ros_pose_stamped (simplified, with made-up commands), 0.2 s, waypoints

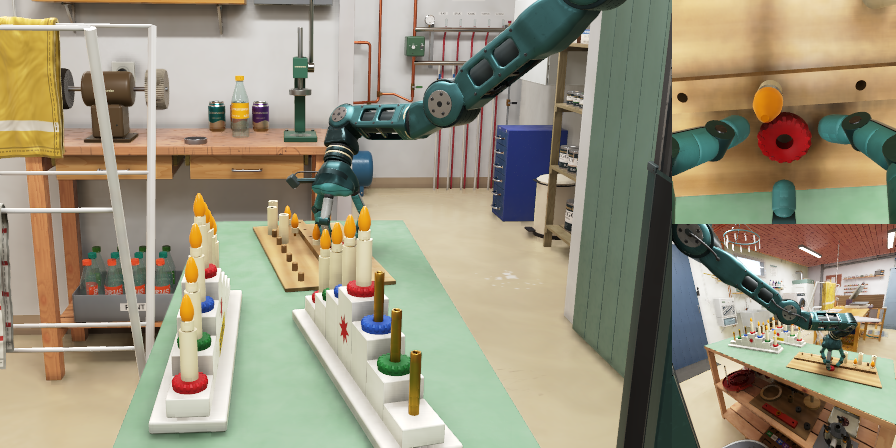R 530 -215 39, 0 0 -100, -23 -97 0, 57, tips 0 -36 152, 32 18 153, -32 18 152. Base. Camera 343 1350 479, 11 -96 -25, -99 -12 1
pose: {position: {x: 0.5298, y: -0.2152, z: 0.0389}, orientation: {x: 0.993, y: -0.118, z: 0.001, w: 0.001}}
gripper: {position: 0.0565}
thumb: {thumb_x: 0.0000, thumb_y: -0.0363, thumb_z: 0.1520}
index: {index_x: 0.0316, index_y: 0.0182, index_z: 0.1526}
middle: {middle_x: -0.0320, middle_y: 0.0185, middle_z: 0.1523}
base: {forward: 0.0000, left: 0.0000, turn_left: 0.000}

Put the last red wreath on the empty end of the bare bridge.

pose: {position: {x: 0.5308, y: -0.2141, z: 0.0387}, orientation: {x: 0.993, y: -0.119, z: 0.003, w: 0.000}}
thumb: {thumb_x: 0.0000, thumb_y: -0.0357, thumb_z: 0.1519}
index: {index_x: 0.0320, index_y: 0.0178, index_z: 0.1525}
middle: {middle_x: -0.0321, middle_y: 0.0185, middle_z: 0.1522}
base: {forward: 0.0001, left: 0.0000, turn_left: 0.000}
